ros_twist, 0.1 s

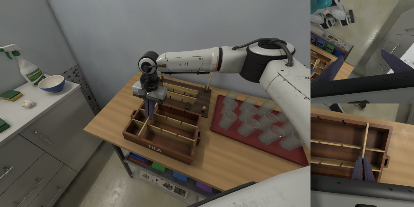R 495 -105 70, -6 5 -100, 64 77 0, 4. L 337 330 322, 0 0 -100, 0 100 0, 128. Base. Head -17 46. Camera 147 -24 521, 67 -21 -72, -30 -96 0

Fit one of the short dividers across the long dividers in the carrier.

right_twist: {linear: {x: -0.008, y: -0.009, z: -0.002}, angular: {x: 0.00, y: 0.00, z: 0.00}}
right_gripper: {position: 0.000}
left_twist: {linear: {x: 0.000, y: 0.000, z: 0.000}, angular: {x: 0.00, y: 0.00, z: 0.00}}
left_gripper: {position: 0.128}
cmd_vel: {linear: {x: 0.000, y: 0.000}, angular: {z: 0.00}}
head: {pan: 0.00, tilt: 0.00}
